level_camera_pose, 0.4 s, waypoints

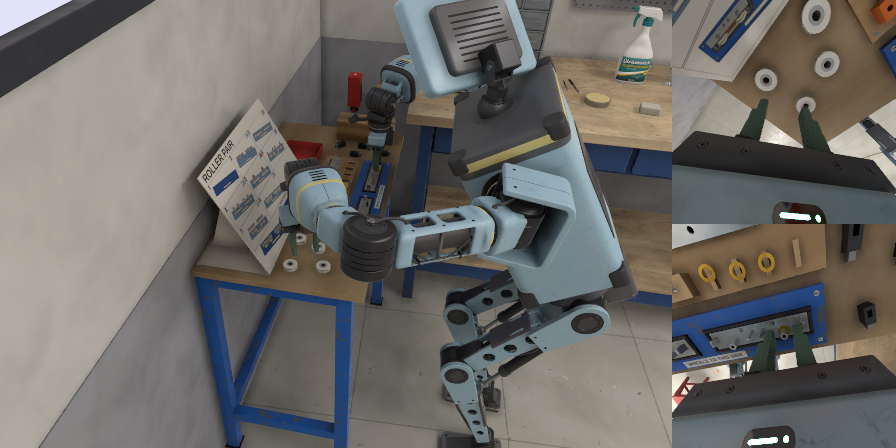R 133 913 1492, -1 100 0, 22 0 98, 24. L -67 880 1048, 0 100 0, 95 0 31, 44. Base. Camera 951, 1 61 79, 100 -1 0
R533728623499600500522500598024 L483720512500600500595500531044 B500500500

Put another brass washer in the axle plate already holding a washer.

R528723624499600500521501598024
